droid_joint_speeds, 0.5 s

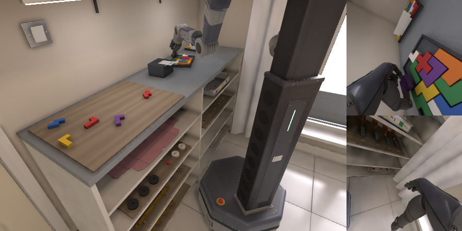R joints -24 17 143 51 25 -59 -136, 220 -331 625, -1 0 -100, 100 1 -1, 96, tips 15 -12 123, 21 106 124, 4 106 125, -13 107 122, -28 104 102. L joints -2 34 12 58 -3 -44 -46, 671 271 912, 23 41 -88, -90 44 -2, 21, tips 17 -21 107, 17 -71 108, 6 -45 63, -10 -43 56, -22 -41 51. Torso joints 717. Base. Camera -671 565 1327, 81 -17 -56, -23 -97 -4

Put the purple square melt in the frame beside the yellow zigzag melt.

[0.00, 0.00, 0.00, 0.00, 0.00, 0.00, 0.00, 0.00, 0.000, 0.000, 0.000, 0.000, 0.000, 0.000, 0.000, 0.000, 0.000, 0.000, 0.000, 0.000, 0.000, 0.000, 0.000, 0.01, 0.05, -0.01, -0.10, 0.00, 0.03, -0.01, 0.93, 0.000, 0.000, 0.000, 0.000, 0.000, 0.000, 0.000, 0.000, 0.000, 0.000, 0.000, 0.000, 0.000, 0.000, 0.000, 0.000, 0.000, 0.000, 0.000]
